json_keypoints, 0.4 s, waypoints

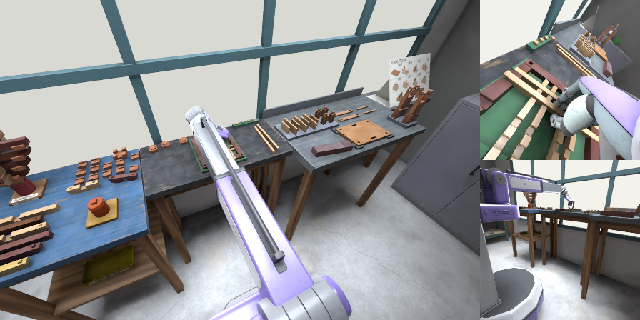R 801 -97 853, 5 3 -100, 0 -100 -3, 14, tips 15 32 122, 23 60 122, 6 62 122, -8 28 65, -17 31 56. Base. Camera 32 138 1487, 67 -30 -68, -41 -91 0
{"arm": {"points": [794.4, -99.9, 972.6, 800.7, -79.6, 853.2, 800.7, -113.7, 852.3], "thumb": [14.9, 32.0, 121.7], "index": [23.4, 60.2, 121.9], "middle": [6.5, 62.2, 122.3], "ring": [-7.7, 28.5, 64.7], "little": [-17.4, 31.1, 56.3]}, "base": [0.0, 0.0, 0.000]}

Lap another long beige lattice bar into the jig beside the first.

{"arm": {"points": [794.2, -100.1, 985.7, 800.5, -78.7, 866.4, 800.5, -114.8, 865.4], "thumb": [15.0, 31.8, 121.7], "index": [23.1, 57.7, 121.3], "middle": [6.8, 68.1, 124.1], "ring": [-7.7, 28.4, 64.6], "little": [-16.4, 31.1, 56.6]}, "base": [0.0, 0.1, 0.000]}
